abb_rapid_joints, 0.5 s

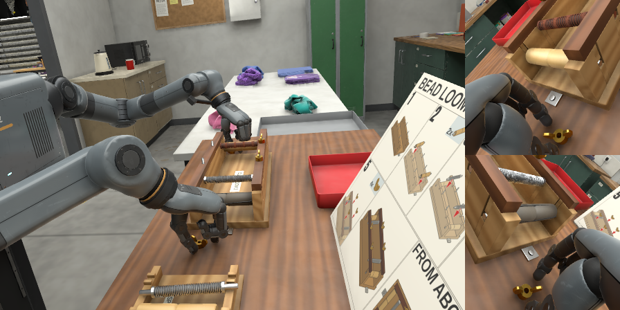R joints 28 68 -32 128 58 -61 30, 544 -169 17, 2 6 -100, 87 49 5, 15, tips 18 24 123, 25 66 125, 6 44 72, -13 41 64. L joints 11 65 -2 114 75 -71 -3, 550 337 17, -2 -4 -100, -86 51 0, 11, tips 17 -27 124, 25 -65 125, 6 -44 72, -13 -40 65. Torso joints 543. Camera 686 -702 370, -14 93 -34, 99 11 -10
T_ROB_R: MoveAbsJ [28.4,68.3,-32.1,127.7,57.6,-61.1,30.0], vmax, fine, tool0;
T_ROB_R: g_MoveTo 14.9;
T_ROB_R: Set_thumb [17.8,23.9,122.8];
T_ROB_R: Set_index [25.3,66.3,124.7];
T_ROB_R: Set_middle [5.6,44.2,72.2];
T_ROB_R: Set_ring [-13.3,41.2,63.9];
T_ROB_L: MoveAbsJ [10.7,64.6,-1.8,114.1,75.0,-71.1,-3.4], vmax, fine, tool0;
T_ROB_L: g_MoveTo 11.1;
T_ROB_L: Set_thumb [17.0,-27.2,123.7];
T_ROB_L: Set_index [25.2,-65.3,125.1];
T_ROB_L: Set_middle [5.6,-44.3,72.5];
T_ROB_L: Set_ring [-13.1,-40.1,64.6];
Set_torso [542.7];

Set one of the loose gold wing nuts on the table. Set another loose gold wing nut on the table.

T_ROB_R: MoveAbsJ [28.3,68.2,-32.3,127.5,57.6,-61.0,29.9], vmax, fine, tool0;
T_ROB_R: g_MoveTo 12.7;
T_ROB_R: Set_thumb [15.7,25.6,123.9];
T_ROB_R: Set_index [25.4,65.8,124.7];
T_ROB_R: Set_middle [5.6,43.6,75.0];
T_ROB_R: Set_ring [-13.2,40.0,66.5];
T_ROB_L: MoveAbsJ [11.1,64.6,-2.1,114.0,74.9,-71.1,-3.2], vmax, fine, tool0;
T_ROB_L: g_MoveTo 10.5;
T_ROB_L: Set_thumb [17.2,-27.5,123.9];
T_ROB_L: Set_index [25.1,-65.1,124.9];
T_ROB_L: Set_middle [5.6,-44.3,73.8];
T_ROB_L: Set_ring [-13.3,-40.3,66.0];
